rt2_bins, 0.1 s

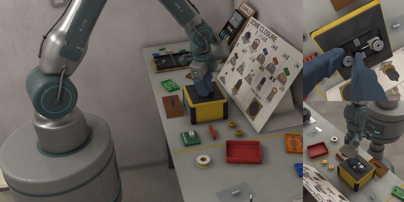R 567 86 116, 16 12 -98, 81 56 20, 19. Camera 40 -938 806, 24 81 -53, 93 -35 -10

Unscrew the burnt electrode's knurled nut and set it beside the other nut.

0 127 129 128 129 128 168 255
